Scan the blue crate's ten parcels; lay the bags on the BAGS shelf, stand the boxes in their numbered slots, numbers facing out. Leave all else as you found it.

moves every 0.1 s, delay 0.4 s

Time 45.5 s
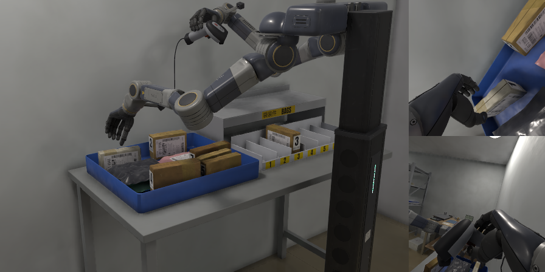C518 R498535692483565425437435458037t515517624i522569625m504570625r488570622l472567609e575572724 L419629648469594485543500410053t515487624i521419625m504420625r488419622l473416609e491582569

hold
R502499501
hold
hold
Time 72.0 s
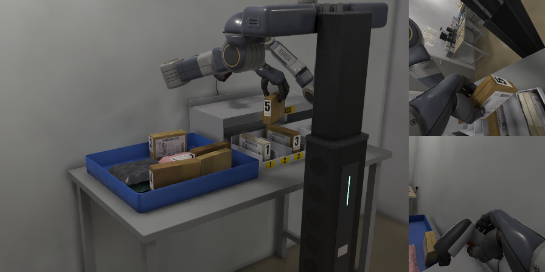C518 R513577732445581480418454534037t515517624i521569625m504570625r487569622l472567609e613597702 L566598675517594529414500551029t515475624i520432625m504432625r487433622l473436610e474566636

R550466494501507498500 L542514539501473501500
R549463496502508498500 L542516540501472501500e538493528
R545460501502508497500 L541517540501472500500e543494526
R541459508502508496500 L541518539501473500500e548497523
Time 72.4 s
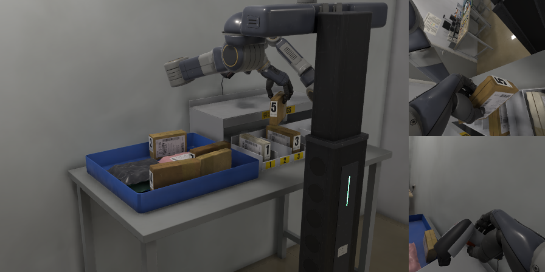C518 R522572731446582483420455538037t515517624i521569625m504570625r487569622l472567609e619597702 L572601682512594531407500536029t514475624i520432625m504432625r487433622l473436610e479565641

R534457518503509496500 L540520539501474500500e554499520
R526457527503510496500 L539523539501474500500e557501515
R517459535502510496500 L535526535501476500500e558505509
R510462538502509496500 L529530528501480500500e554508503
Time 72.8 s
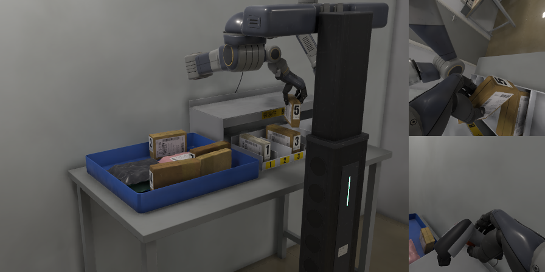C518 R544557731446584492423456547037t515517624i521569625m504570625r487569622l472567609e628591705 L590609700496595532400498496029t514475624i520432625m504432625r487432622l473436610e496562653

R505470531502508496500 L519536518501487500500e541513497
R501479521502506497500 L509540508501494500500e527517494
R499489510 L502538502e516517493
L499530499501499499500e510515495
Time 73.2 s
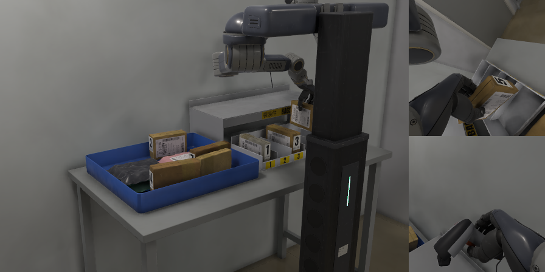C518 R556539744451587502428458556037t515517624i521569625m504570625r487569622l472567609e633574714 L607619717484595528409497459029t514475624i520432625m504432625r487432622l473436610e521563660

L499519498
L500509498
L500502499
hold
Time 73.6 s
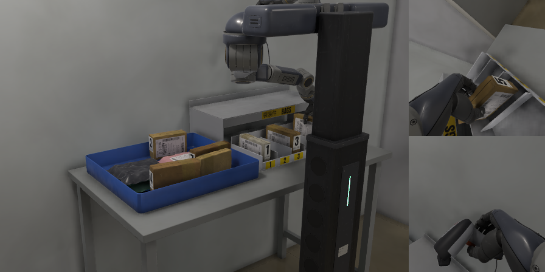C518 R558530755455589508431460561037t515517624i521569625m504570625r487569622l472567609e633562719 L612634723480595526415496448029t514476625i520432625m504432625r487432622l473436610e534569658

hold
R500499499
hold
hold
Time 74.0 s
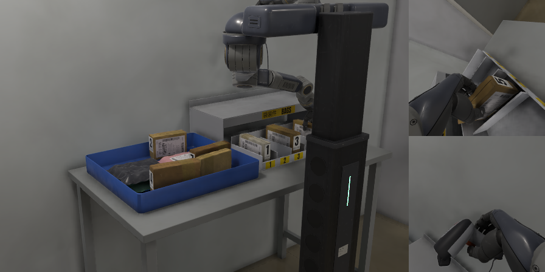C518 R557530755455589508432460561037t515517624i521569625m504570625r487569622l472567609e633563719 L612642723481595526415498447029t514476624i520432625m504432625r487432622l473436610e535572657

hold
hold
hold
Lt500484496i500508498m501504499
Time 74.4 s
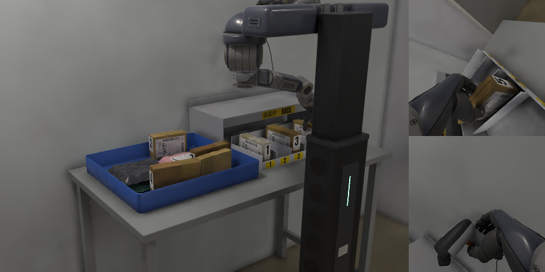C518 R558530755455589508432460561037t515517624i521569625m504570625r487569622l472567609e633563719 L612642723481595526415498447029t514476624i520432625m504432625r487432622l473436610e535572657

L499501498t500492498i500504499m500502499r500502499
Lt500501500i500499500m499500500r500499500
Lt500501500i500498500m500498500r500498500l500498500
Lt500502500i500497500m500497500r500497500l500496500
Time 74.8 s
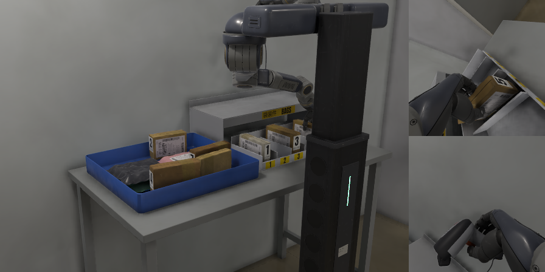C518 R558530755455589508432460561037t515517624i521569625m504570625r487569622l472567609e633563719 L612642723481595526415497447029t514476624i520432625m504432625r487432622l473436610e535572657

Lt500503500i500496500m500496500r500496500l500495500
Lt500508500i500492500m500492500r500490500l500489500
Lt501507500r500492500l500488500
Lt501504500
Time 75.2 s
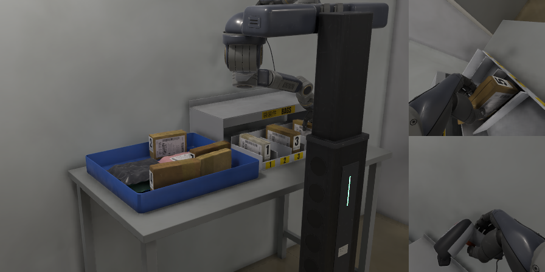C518 R558530755455589508432460561037t515517624i521569625m504570625r487569622l472567609e633563719 L612642723481595526415498447032t514478625i520431625m503431625r487432622l473435610e535572657

Lt501500500i501499500
hold
hold
hold
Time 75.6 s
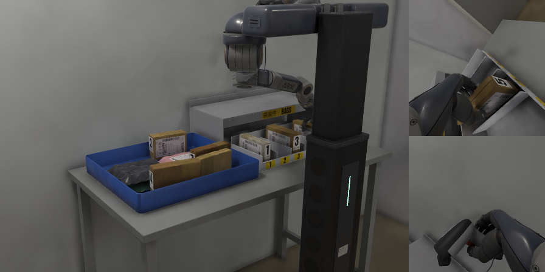C518 R558530755455589508432460561037t515517624i521569625m504570625r487569622l472567609e633563719 L612642723481595526415497447046t514484625i520423625m504424625r487423622l473424610e535572657

hold
L500498498
hold
hold
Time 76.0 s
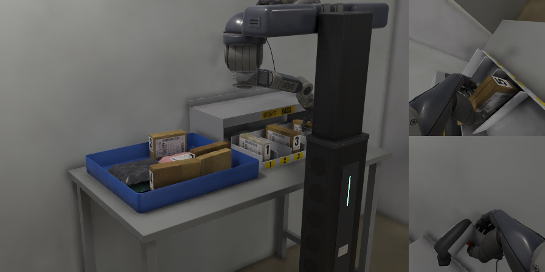C518 R558530755455589508432460561037t515517624i521569625m504570625r487569622l472567609e633563719 L612642723481595526415497447047t515484625i521422625m504422625r487422622l473420610e535572657

hold
L499487498
L498474498
L495461498
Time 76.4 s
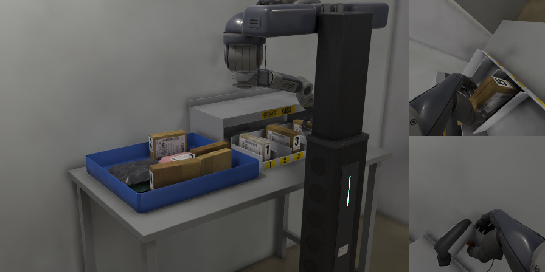C518 R558530755455589508432460561037t515517624i521569625m504570625r487569622l472567609e633563719 L612642723481595526415497447047t515484625i521422625m504422625r487422622l473420610e535572657

L490454496500499500500t500504500i500496500m500496500r500496500l500496500e483479508
L478458495498495498500t500509500i500490500m500490500r500491500l500492500e473480506
L466468493497490496500t500509500i500491500
L454479491496486495500
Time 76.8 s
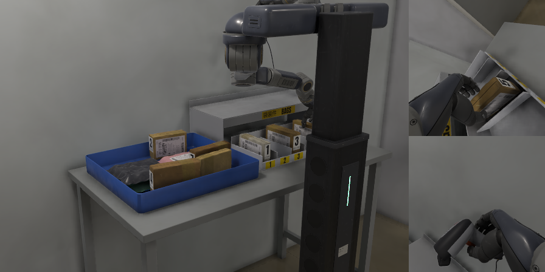C518 R558530755455589508432460561037t515517624i521569625m504570625r487569622l472567609e633563719 L612636723481595527415498447047t515484625i521422625m504422625r487422622l473420610e533570658

L446486490495485494500l500498499
L441490489495484494500e449503486
L440491489495484494500e451502482
L440492489495484494500e453503478
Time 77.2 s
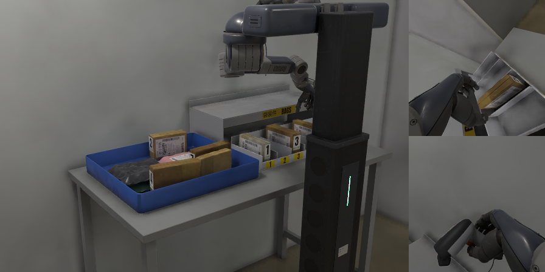C518 R558530755455589508432460561037t515517624i521569625m504570625r487569622l472567609e633563719 L605621722482595524418499443059t515490625i521416626m504416626r487416622l473413610e520563660

L440493489495484494500e456505474
L440495488494484494500e460506471
L440496488494484494500e463506468
L440497489495484494500e466506466
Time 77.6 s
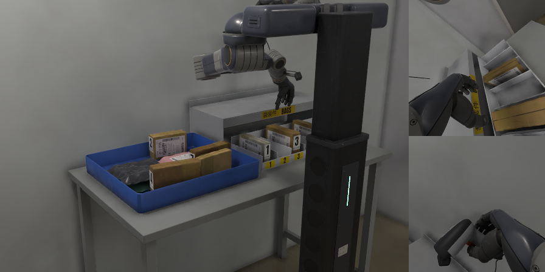C518 R557530755455589508432460561037t515517624i521569625m504570625r487569622l472567609e633563719 L581615717486598514433501426066t515494625i521413625m504412625r487413622l473411609e498564654

L440498489496484494500e469508463
L440500488498484493500e472509460
L440501488499484493500e475510457
L440503487500484493500e480511455
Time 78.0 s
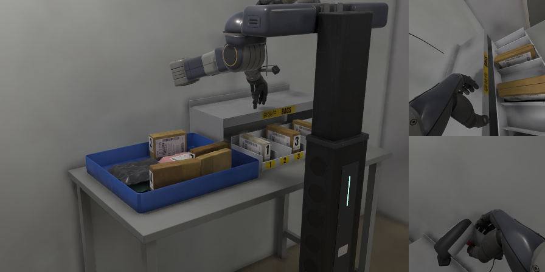C518 R558530755455589508432460561037t515517624i521569625m504570625r487569622l472567609e633563719 L555612712494600504453501412066t515494625i521413625m504412625r487413622l473410609e479567640

L440504487500484493500e485512455
L440506488500485492500e489512457
L440508488501485492500e493511460
L440508488501484493500e497510463
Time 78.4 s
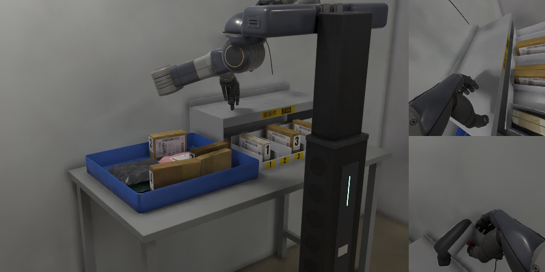C518 R558530755455589508432460561037t515517624i521569625m504570625r487569622l472567609e633563719 L526612707506600499479501402066t515494625i521413625m504412625r487413622l473410609e466571622

L441508487500484493500e500509468
L441509487500484492500e501509473
L442511488501484493500e502508477
L448514489501486494500e504508483
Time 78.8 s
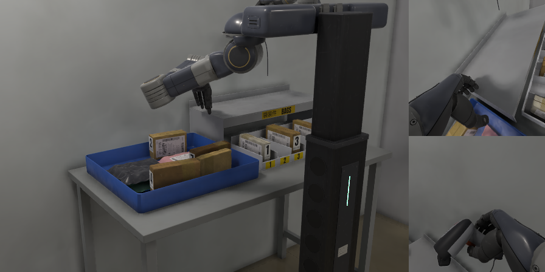C518 R557530755455589508432460561037t515517624i521569625m504570625r487569622l472567609e633563719 L500615702518598503503502400066t515494625i521413625m504412625r487413622l473410609e461576602

L457518491500488495500e505508489
L475521494500493497500e505509496
L490519497500497499500e505508499
L498511498
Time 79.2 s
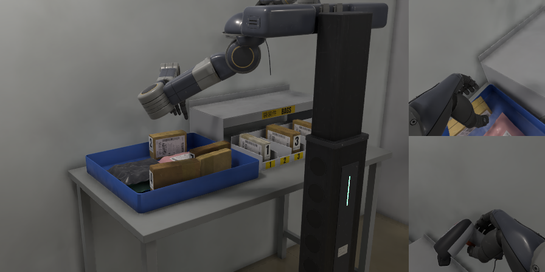C518 R557530755455589508432460561037t515517624i521569625m504570625r487569622l472567609e633563719 L474619698527596509528501404066t515494625i521413625m504412625r487413622l473410609e461580589

hold
hold
hold
hold
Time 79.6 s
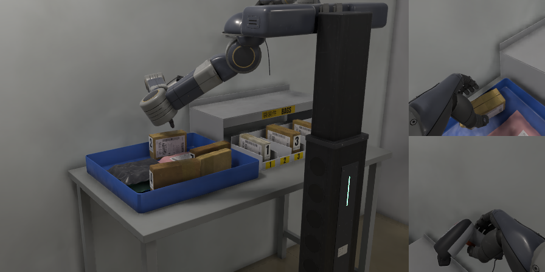C518 R557530755455589508432460561037t515517624i521569625m504570625r487569622l472567609e633563719 L461627695532594513539500408066t515494625i521413625m504412625r487413622l473410609e464584586

hold
L501499500
hold
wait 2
L501505500501499500500
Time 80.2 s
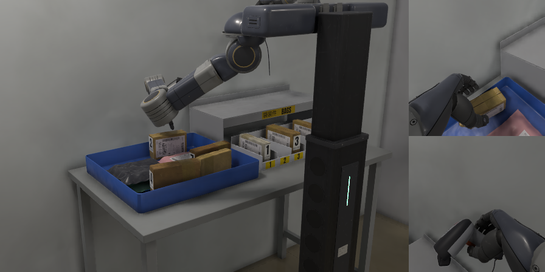C518 R557530755455589508432460561037t515517624i521569625m504570625r487569622l472567609e633563719 L461628695531594513539500408066t515494625i521413625m504412625r487413622l473410609e464584586

L501511501501497500500
L500518502500496500500
L500522502500496500500
L501523501500497500500
L501520500e504506503
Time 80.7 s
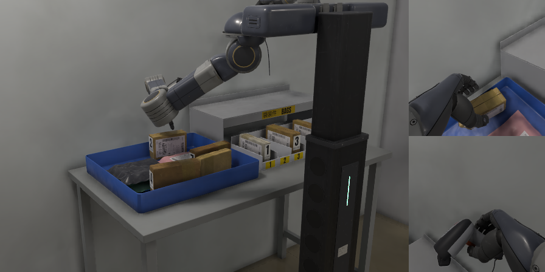C518 R557530755455589508432460561037t515517624i521569625m504570625r487569622l472567609e633563719 L461629696531594514540500408066t515494625i521413625m504412625r487413622l473410609e464585586

L500515499e502503502
L500509499e502502502
L500504498e501501501
hold
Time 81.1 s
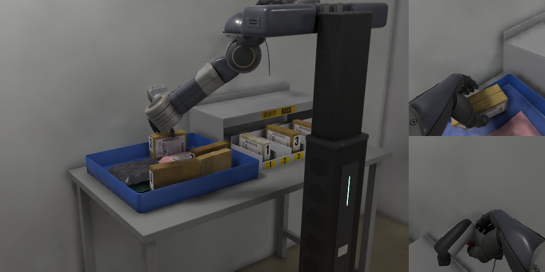C518 R557530755455589508432460561037t515517624i521569625m504570625r487569622l472567609e633563719 L461638697531594515545500411066t515494625i521413625m504412625r487413622l473410609e467589587

hold
L501502499t500496500i500504500m500504500r500504500l500506500
Li500505500m500505500r500505500l500507500
Lt500496500l500506500
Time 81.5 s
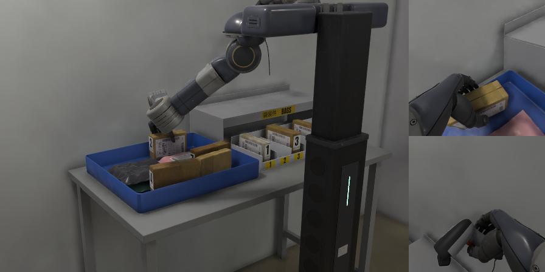C518 R557530755455589508432460561037t515517624i521569625m504570625r487569622l472567609e633563719 L461642697530594516545501411066t515494625i521413625m504413625r487413622l473410609e468590587

Lt500496500i500505500m500505501r500505500l500506500
Lt500496500i500505500m500505501r500505500l500506500
Lt500496500i500505500m500505500r500501500l500506500
Lt500496500i500505500m500505500l500506500
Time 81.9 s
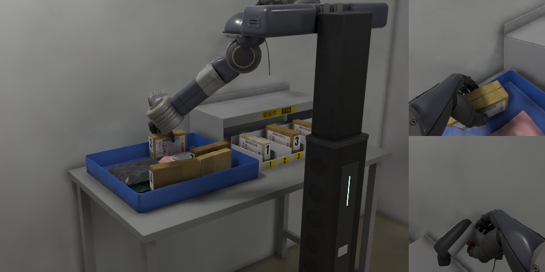C518 R557530755455589508432460561037t515517624i521569625m504570625r487569622l472567609e633563719 L461642697530594516545501411060t515491625i521417625m504415625r487415622l473417609e468590587

Lt500501500i500505500m500505500l500506500
Li500502500m500505500r500501500l500502500
Li499500500m500505500l500499500
Li500499500m500505500
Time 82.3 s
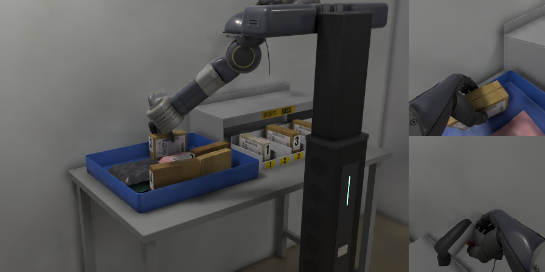C518 R557530755455589508432460561037t515517624i521569625m504570625r487569622l472567609e633563719 L461642697530594516545501411051t515487625i521422626m504420625r487416622l473424609e468590587

Lt499499500i500501500m499500500r500500501l500501500
Lt500492499i500505499m500501499r500501500l500501500
Lt500485498i500508499m500502499r500502500
L501502498500500499500t501481497i500509498m500505498l500501500
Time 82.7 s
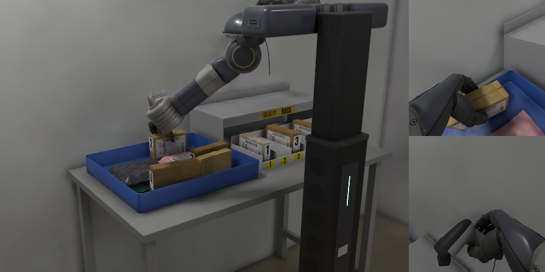C518 R557530755455589508432460561037t515517624i521569625m504570625r487569622l472567609e633563719 L461642697530594516545501411049t516489625i521424626m504426626r488415621l473426609e468590587

Lt501483498m500505499r500503500
Lt501483498i500511498m500507499r500503500
hold
Lr500504500l500502500
R501500498500501500500 L501500498
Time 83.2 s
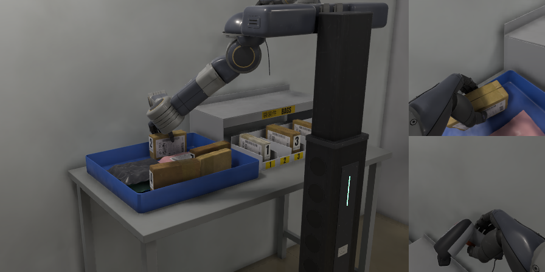C518 R557530755455589508432460561037t515517624i521569625m504570625r487569622l472567609e633563719 L461643697530594516545501411045t515485624i521426625m504426625r488415621l473427609e468590587

R504504497499504501500 L502491498
R509511497498508501500 L502479498
R516520495496514502500 L501460498
R522528494495519503500 L500447499t500482497r500502500e485478501
R524533494494523503500 L502443500e483474504
R525535494494524503500 L505445501e486475506
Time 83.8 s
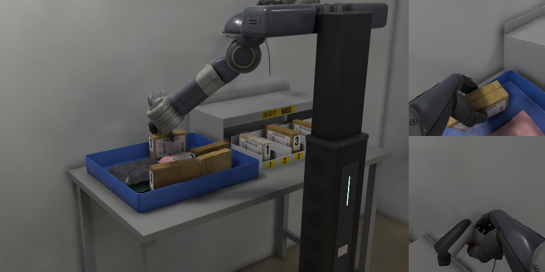C518 R558531755455589509433460562037t515517624i521569625m504570625r487569622l472567609e633564718 L461642697530594516545501411044t516486624i521426625m504426625r488415621l473428609e468590587

R524535494494524503500 L512452504500497500500t501482497r500502500e489479509
R524535494493524503500 L520458507500493500500e491481513
R525535494493524503500 L531466511500488500500e494486521
R525535494493523503500 L540473515500483500500e498489530
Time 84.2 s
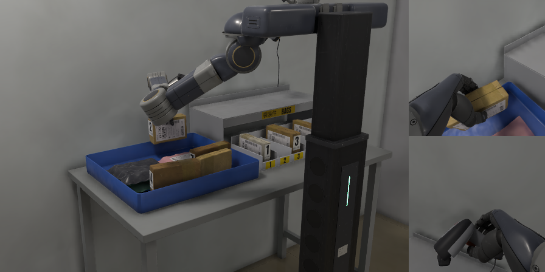C518 R565541754454588514451462578037t515517624i521569625m504570625r487569622l472567609e639575712 L461625697530594516545501411044t515486624i521426625m504427625r488420621l473428609e463582587

R525536495493523503500 L546479518500480499500r500502500e502490541
R525535495494524502500 L549481519500480499500e506489550
R525535494494524502500 L551484520500480500500e513490558
R525535494493524503500 L551484520500479500500e520487563
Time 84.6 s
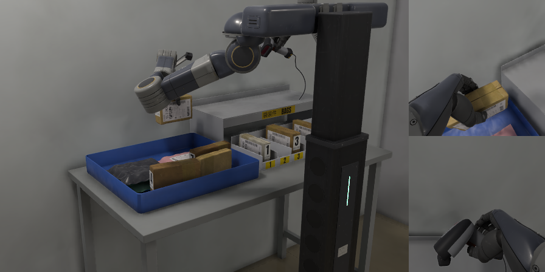C518 R577559752457587523490470595037t515517624i521569625m504570625r487569622l472567609e642589702 L470603700528594519554501416044t515486624i521426625m504427625r488422621l473428609e459574592

R524535495493524503500 L552485520500479500500i499510498r500502500e529485565
R524534495494524503500 L552486520500480500500e538486563
R523533494494523503500 L551487520500480500500e545484559
R522531494494522502500 L549488518500481500500e549485551
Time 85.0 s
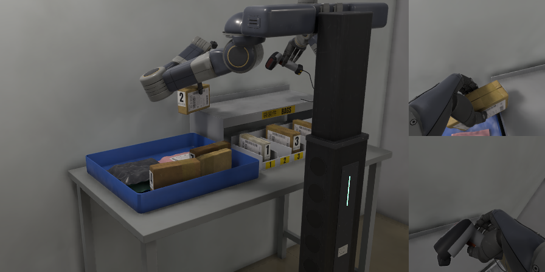C518 R588575750462588529526480594037t515517624i521569625m504570625r487569622l472567609e641600690 L491595709522594526576500436044t515486624i521426625m504427625r488424621l473428609e462570613

R516523496496516501500 L539490514501485500500r500502500l501501500e543489537
R510515497497510501500 L527493508501490500500e531492523
R504506497499505501500 L512496503500495500500
R500500497500502500500 L503498499
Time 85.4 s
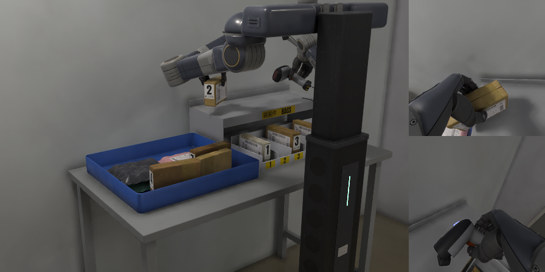C518 R599591749469589533559491580037t515517624i521569625m504570625r487569622l472567609e637609678 L512590719512594531593500463044t515486624i521426625m504427625r488425621l473428609e477563640

hold
hold
hold
hold
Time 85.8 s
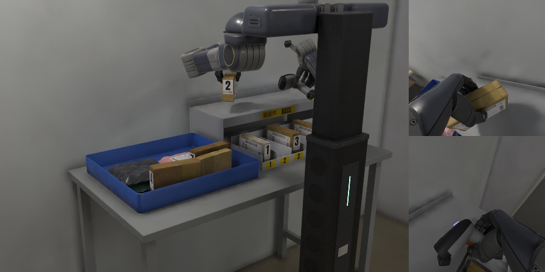C518 R604599748473590534572496569037t515517624i521569625m504570625r487569622l472567609e634612673 L525587724507594533598501479044t516486624i521426625m504427625r488426621l473428609e491559652

hold
hold
hold
hold
